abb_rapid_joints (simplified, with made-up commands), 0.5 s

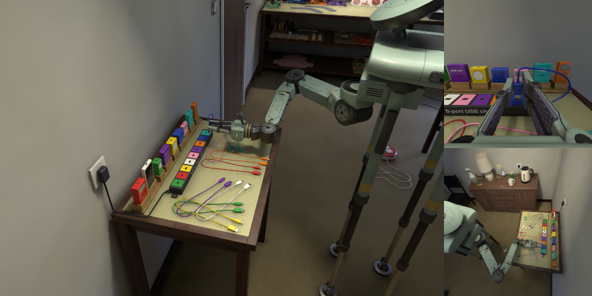R joints 42 89 -111 133 -16 -82 -76, 771 177 97, 98 19 -3, 19 -98 0, 16. Torso joints 603. Base. Camera 200 1275 872, 35 -73 -58, -90 -43 0
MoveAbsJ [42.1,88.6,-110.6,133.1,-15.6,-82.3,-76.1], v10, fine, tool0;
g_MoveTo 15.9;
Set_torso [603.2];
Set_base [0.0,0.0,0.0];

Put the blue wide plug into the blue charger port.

MoveAbsJ [40.1,87.1,-112.7,126.7,-18.3,-79.0,-73.5], v80, fine, tool0;
g_MoveTo 0.0;
Set_base [-0.1,0.1,0.0];
